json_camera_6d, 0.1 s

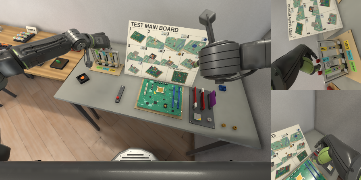R 245 -97 441, -9 -1 100, 97 -23 9, 19, tips 15 23 125, 15 70 125, 6 44 74, -10 40 66, -21 39 60. L -187 -246 689, -25 -16 96, -94 28 -20, 12, tips 15 -28 124, 15 -66 125, 7 -43 74, -10 -40 65, -22 -40 59. Base. Head 0 56. Camera 586, 0 -56 -83
{"right": {"position": [0.245, -0.097, 0.441], "rotation": [-0.224, -0.974, -0.026, 0.971, -0.225, 0.085], "gripper": 0.019, "thumb": [0.015, 0.023, 0.125], "index": [0.015, 0.070, 0.125], "middle": [0.006, 0.044, 0.074], "ring": [-0.010, 0.040, 0.066], "little": [-0.021, 0.039, 0.060]}, "left": {"position": [-0.187, -0.246, 0.689], "rotation": [0.238, 0.946, 0.218, -0.938, 0.282, -0.200], "gripper": 0.012, "thumb": [0.015, -0.028, 0.124], "index": [0.015, -0.066, 0.125], "middle": [0.007, -0.043, 0.074], "ring": [-0.010, -0.040, 0.065], "little": [-0.022, -0.040, 0.059]}, "base": [0.000, 0.000, 0.000], "head": [0.000, 0.979]}

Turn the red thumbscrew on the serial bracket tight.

{"right": {"position": [0.245, -0.097, 0.441], "rotation": [-0.223, -0.974, -0.027, 0.971, -0.225, 0.086], "gripper": 0.019, "thumb": [0.015, 0.023, 0.125], "index": [0.014, 0.070, 0.125], "middle": [0.006, 0.044, 0.073], "ring": [-0.010, 0.040, 0.066], "little": [-0.021, 0.039, 0.059]}, "left": {"position": [-0.186, -0.246, 0.689], "rotation": [0.306, 0.923, 0.233, -0.897, 0.362, -0.253], "gripper": 0.012, "thumb": [0.015, -0.028, 0.124], "index": [0.014, -0.066, 0.125], "middle": [0.007, -0.043, 0.075], "ring": [-0.010, -0.040, 0.066], "little": [-0.021, -0.040, 0.059]}, "base": [0.000, 0.000, 0.000], "head": [0.000, 0.979]}
